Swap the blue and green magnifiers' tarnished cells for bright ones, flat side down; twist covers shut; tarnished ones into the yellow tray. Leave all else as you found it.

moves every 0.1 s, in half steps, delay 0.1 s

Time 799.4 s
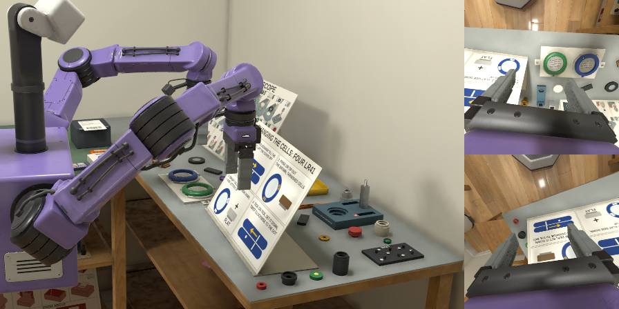C518 R510628612500600500473500596094e476576535 L483632703500600500473500596094e401588715

hold
R500496500 L500496500
R500488500e500490500 L500490500e500490500
R500478500e500478500 L500478500e500478500
R500464500e501462498 L500464500e500464500
R498454499e500452500 L498452499e500452500
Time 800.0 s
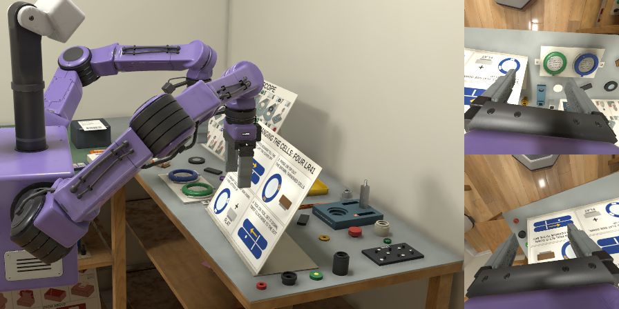C518 R510626612500600500473500596094e476575535 L484630703500600500473500596094e401587715

R498442499e497446500 L500440500e500444497
R500438500e497446500 L500438500e500444497
R500438500e498446503 L500438500e500444497
R500442500e499446502 L498442499e500446500
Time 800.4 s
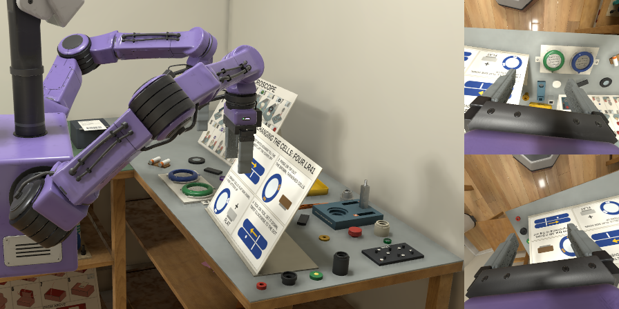C518 R510616612500600500473500596094e475564536 L483620703500600500473500596094e401576714

R500446500e500446500 L500446500e500446500
R500446500e500446500 L500446500e500446500
R500450500e501448498 L500450500e500448500
R500448500e500448500 L500448500e500448500
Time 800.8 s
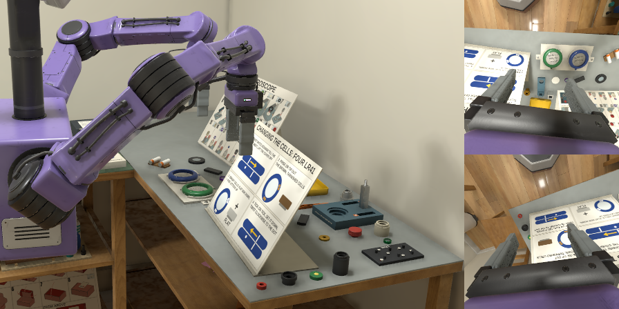C518 R510606612500600500473500596094e475555536 L483610703500600500473500596094e401566714

R500450500e500448500 L498450499e500450500
R500448500e500448500 L500448500e500448500
R500448500e500448500 L498446499e500448500
R500446500e500448500 L500446500e500446500
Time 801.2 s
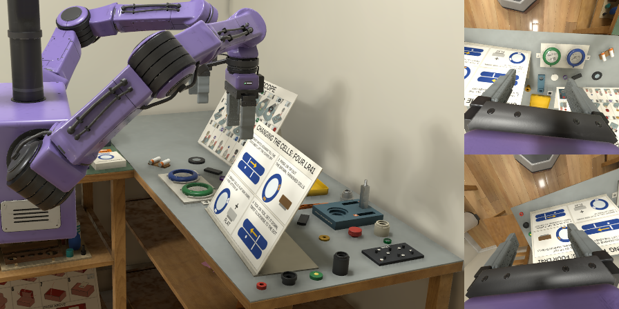C518 R510598612500600500473500596094e475548536 L483603703500600500473500596094e401560714

R501446498e500448500 L501446498e500448500
R498448499e500448500 L500450500e500448500
R498452499e501448498 L500452500e500450500
R500450500e500448500 L500450500e500448500
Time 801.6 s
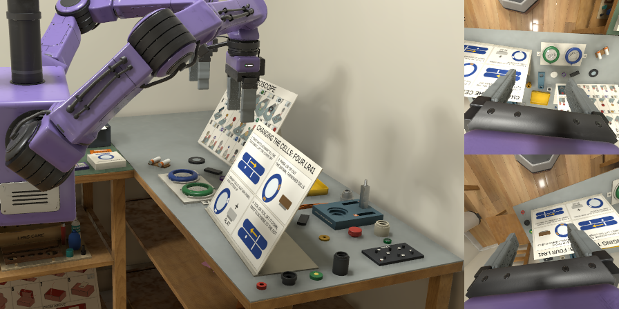C518 R510588612500600500473500596094e475537536 L483592703500600500473500596094e401548714

R500448500e500448500 L500448500e500448500
R500448500e500448500 L500448500e500448500
R500452500e501450498 L498450499e499450502
R500458500e504452498 L498458499e499454504
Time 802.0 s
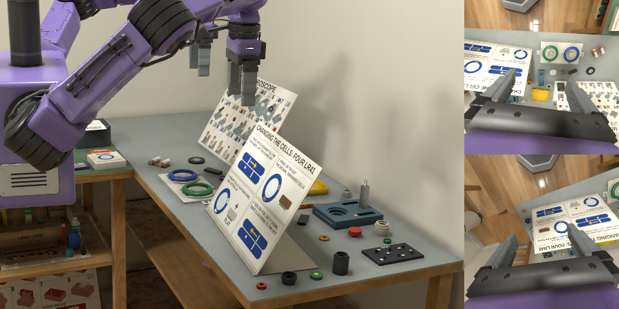C518 R510580612500600500473500596094e475530536 L484585703500600500473500596094e401542714

R500470500e504462498 L500470500e499464504
R500482500e501476498 L500484500
hold
hold
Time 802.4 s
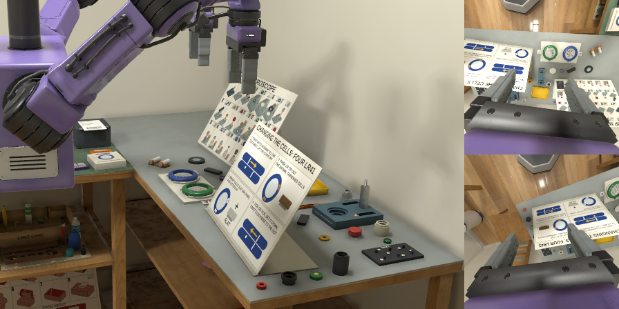C518 R510575612500600500473500596094e476523535 L483579703500600500473500596094e401535715

hold
L501498498
L502500494497502500500
L504506485491504498500
L505512471484506498500
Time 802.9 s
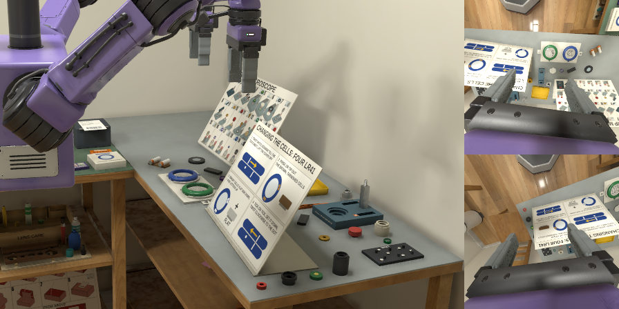C518 R510574612500600500473500596094e476523535 L484579703500600500473500596094e401535715

L508518458475508496500e499508504
L512520443469510494500e499508504
L516522428461512492500e499510507
L518520415451512487500e500516510
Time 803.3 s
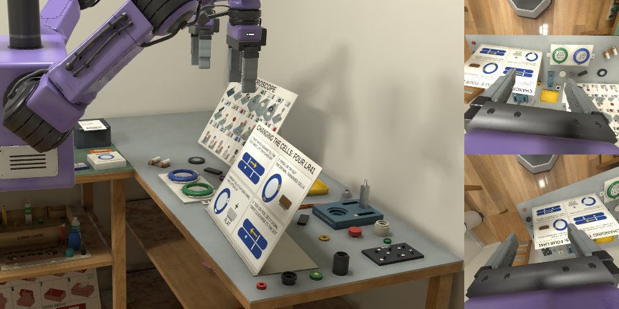C518 R510574612500600500473500596094e476523535 L485582697502599487478513597094e401536715

L521516405445512482500e497520513
L528510400440510479500e496526515
L533500396436508475500e498528516
L541490400431502471500e498530516
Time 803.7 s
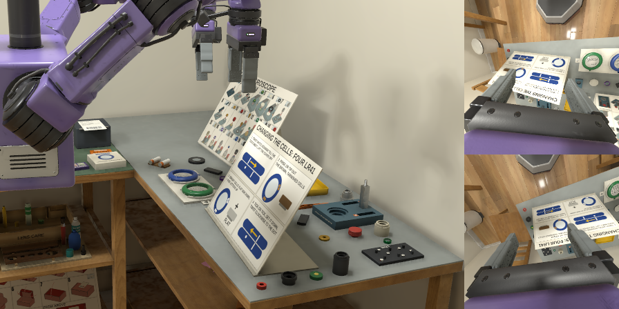C518 R510574612500600500473500596094e476523535 L489585679509588454488547588094e401540718

L549480406429494467500e495532516
L557472420430486463500e492534517
L565466439432476460500e489538517
L574466464437464461500e489540517
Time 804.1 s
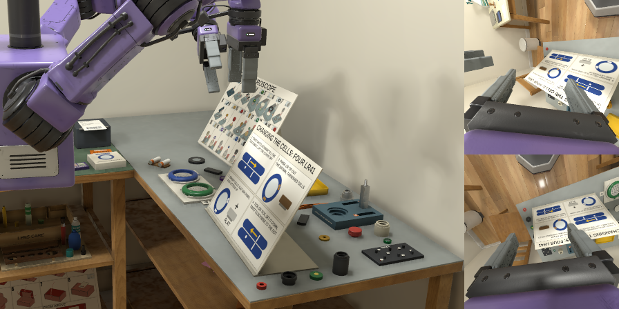C518 R510574612500600500473500596094e476523535 L498582663526560424499579562094e401545720

L581472490442452464500e486540517
L584488520451442472500e486542517
L584510548460432479500e485542516
L576540572472424491500e483542515
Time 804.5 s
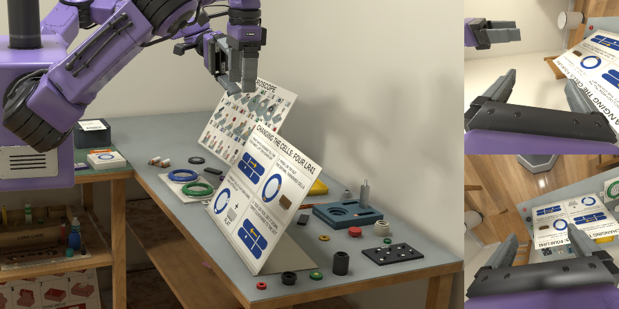C518 R510574612500600500473500596094e476523535 L512578662556526422503594533094e399552723

L562572592483420502500e479540514
L541606606494420518500e480542512
L516634609504424531500e479542511
L490648604513430541500e477538510
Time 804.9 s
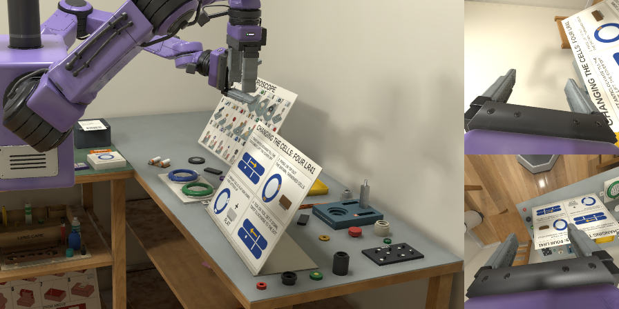C518 R510574612500600500473500596094e476523535 L521587675583519448492597523094e397557725

L467644597523440549500e479530507
L449624587532452553500e478526506
L438600576535464556500e482520504
L429578564537476557500e486512502
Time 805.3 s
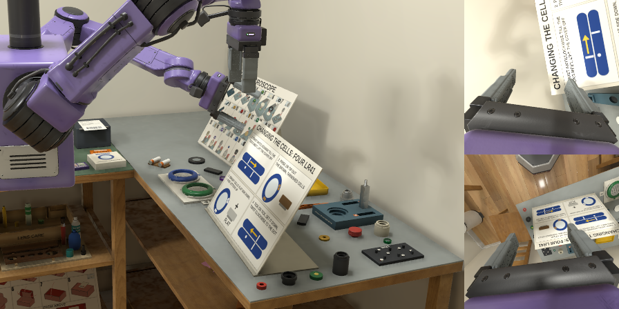C518 R510574612500600500473500596094e476523535 L517613694586549487455586525094e392563726

L421564552536484558500e489510501
L412554540531494560500e489512501
L403548526526500561500e486510502
L398538514519506560500e490508500
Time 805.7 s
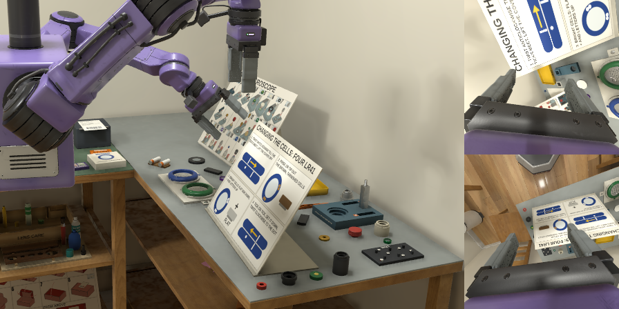C518 R510574612500600500473500596094e476523535 L503624702565575506428560535094e390566726

L396532502513510561500e489502501
L398524494507514559500e492502501
L401516486502516555500e494504501
L407510483499516550500
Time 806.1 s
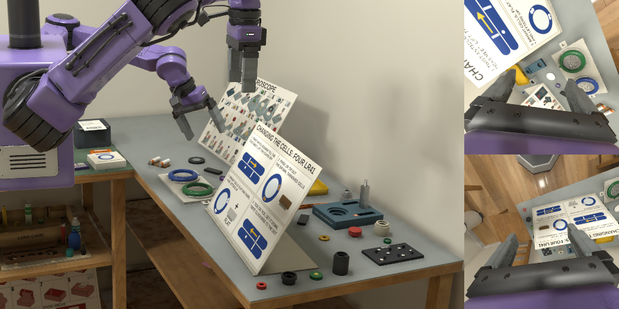C518 R510574612500600500473500596094e476523535 L486630703537592509415529544094e388567727

L416504480495516545500
L425500479493516538500
L435496479492514532500
L445494482493512528500
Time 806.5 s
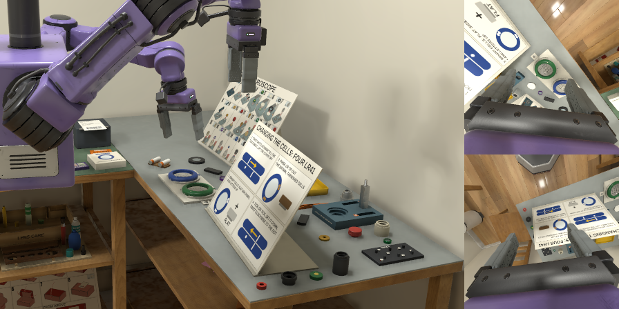C518 R510574612500600500473500596094e476523535 L472631699513599504415509551094e386567727

L458494485493510522500
L469496488495508516500
L481498492497504510500
hold
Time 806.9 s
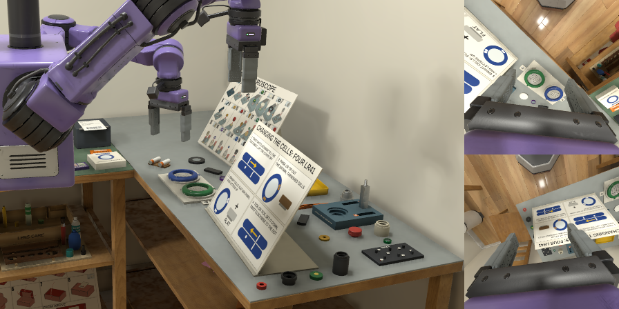C518 R510574612500600500473500596094e476523535 L465630697502600500417502556094e386567726

hold
hold
L500466500
L500434500e497500500
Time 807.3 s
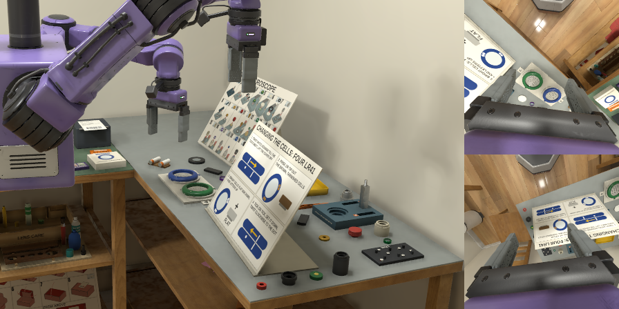C518 R510574612500600500473500596094e476523535 L464630697500600500417500556094e386567726

L500408500e498492499
L500404500
L500402500
L500408500
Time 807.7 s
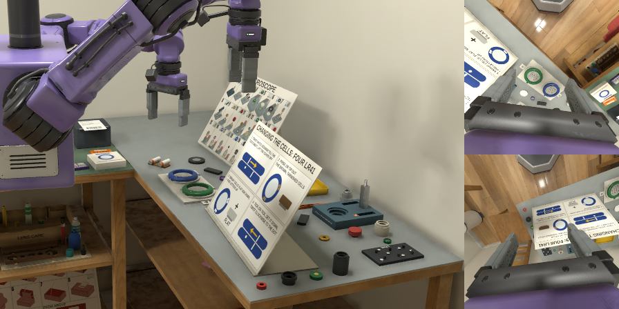C518 R510574612500600500473500596094e476523535 L464615697500600500417500556094e385565726

L501436498
L500466500
hold
hold
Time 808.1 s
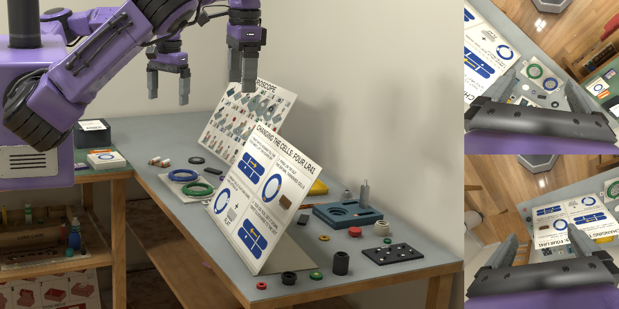C518 R510574612500600500473500596094e476523535 L464604697500600500417500556094e386562726

hold
hold
B502500494
B507500483
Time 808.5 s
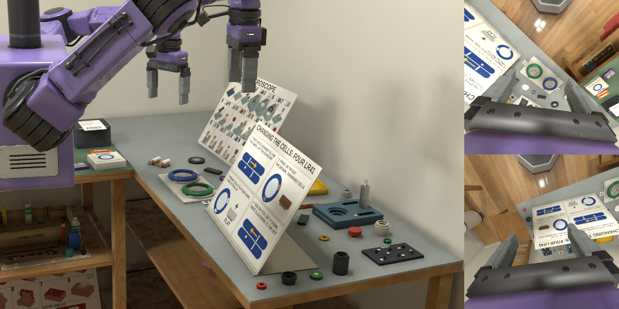C518 R510574612500600500473500596094e476523535 L464604697500600500417500556094e386562726

B512500470
R506504495 L507502498 B517499459
L508502496 B521499449
B525499440
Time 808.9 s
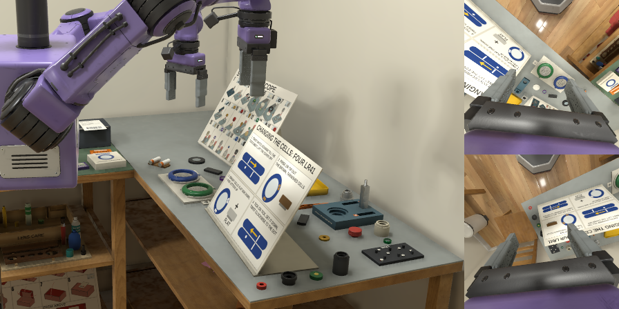C518 R518574599500600500484500599094e475523527 L482604689500600500424500565094e409562727

B528498433
L501500498500502500500 B530498425
L502500496 B532498422
R502500496 B533498420
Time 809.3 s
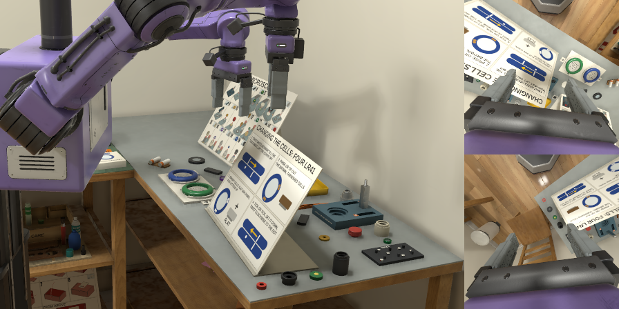C518 R530574574500600500505500600094e472523512 L513605669500600500440500580094e449562722

B533497419
B532497420
B531498425
B529498432
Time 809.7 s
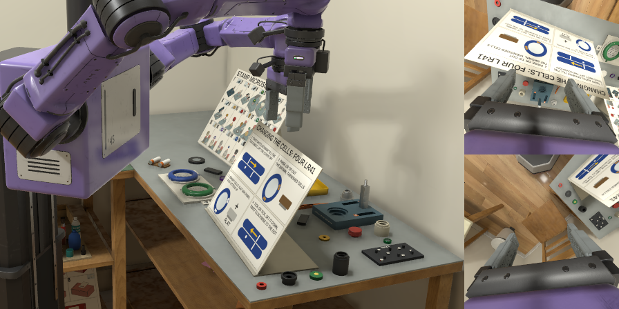C518 R536575544500600500528500596094e466523498 L542605640500600500461500592094e492562707

B526498437
B523498445
L498498502 B519499456
R498498502 B514499468
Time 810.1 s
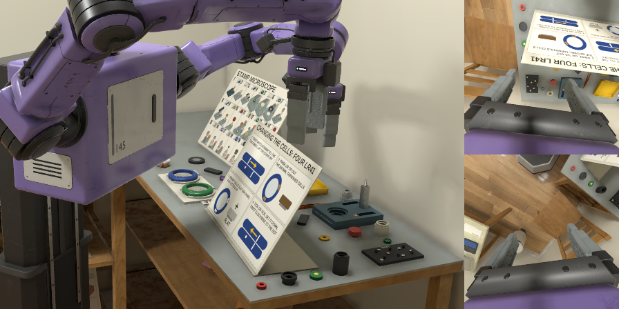C518 R536575524500600500543500590094e460523490 L557605618500600500475500597094e515562693

B508499479
L497498506 B504499490
R497498506
L496500504500498500500
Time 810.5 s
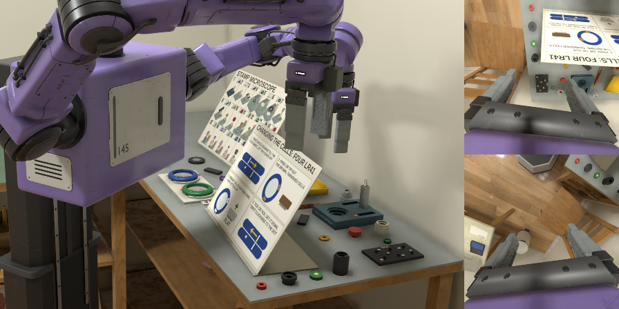C518 R535574517500600500547500588094e458523486 L561604611500600500480500598094e525562686

R500500502
hold
hold
hold
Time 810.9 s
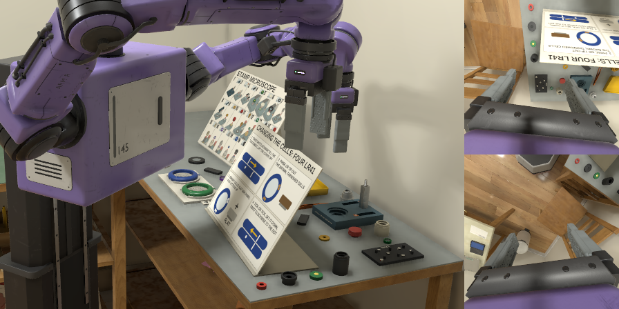C518 R535574518500600500547500588094e458523486 L561605611500600500479500598094e525562686

hold
L525530512500496500492 B500500500
L552560521500494500500
L573586529500490500500
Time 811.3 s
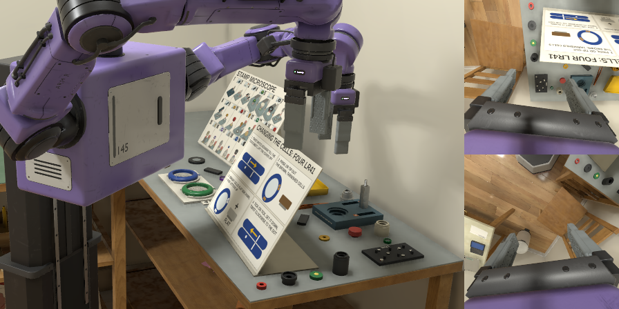C518 R535574518500600500547500588094e458523486 L564608612500600500478500597086e525563686

L579592530500490500500
L580592532500490500500
L580592532500490498500
L577592531500490498500
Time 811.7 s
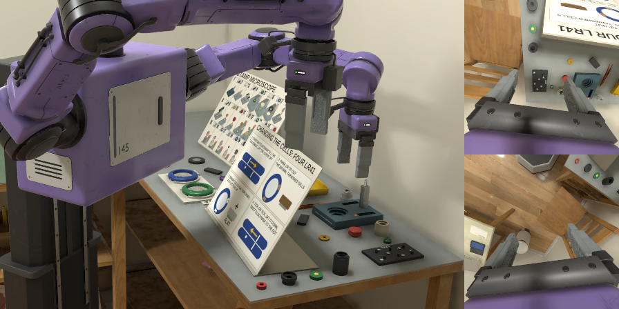C518 R535574518500600500547500588094e458523486 L578624618499600500472499596086e527565684

L579592530500490498500
L579592530500490498500
L580592532500488498500
L579592530500488498500
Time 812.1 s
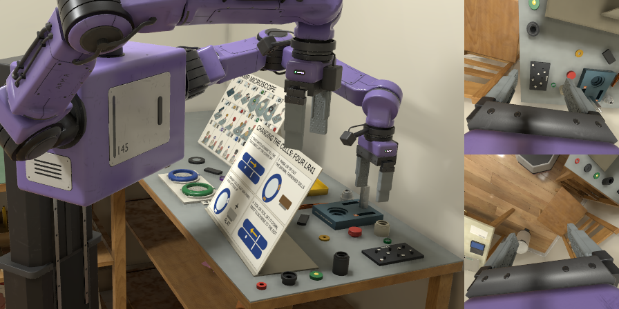C518 R535574518500600500547500588094e458523486 L591640623499600501466499594086e533565679

L577592531500490498500
L569594527498492498500
L558598522498492496500
L542602516
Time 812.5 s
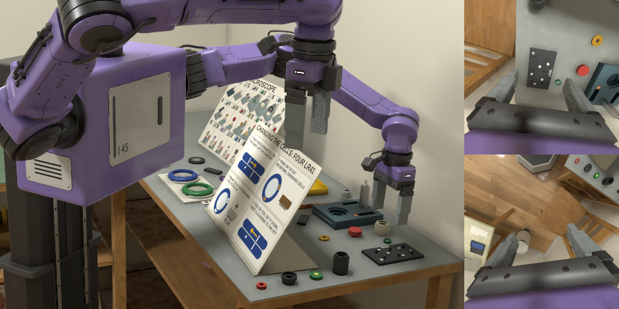C518 R535574518500600500547500588094e458523486 L602654628499600500461499592086e538567673

L527598509
L513568505500498498500
hold
L502508498
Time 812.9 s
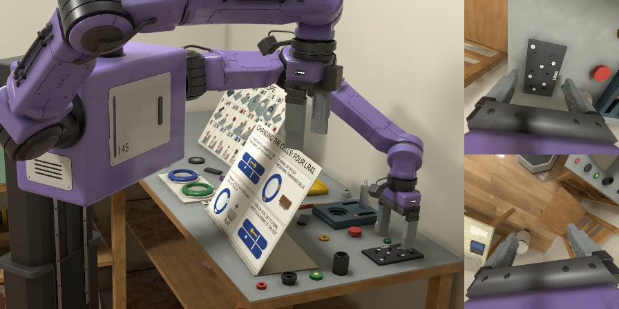C518 R536574518500600500547500588094e458523486 L607670630500600500459500591086e543574665

hold
hold
L500516502
L498530502500502500500
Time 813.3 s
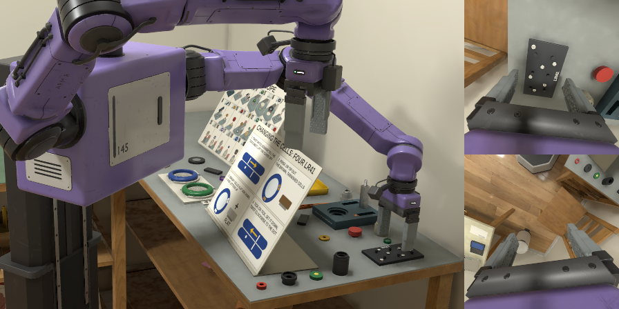C518 R535574518500600500547500588094e458523486 L607670629500600500459500591086e543574665

L498540502
L498540500
L500532500
L500526500
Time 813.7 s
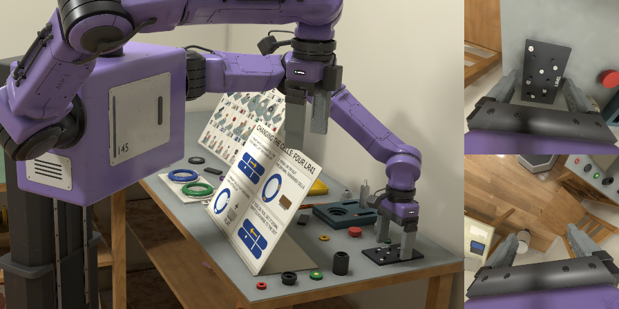C518 R535574518500600500547500588094e458523486 L607677630500600500460500592086e544577663

L500516500
hold
hold
hold
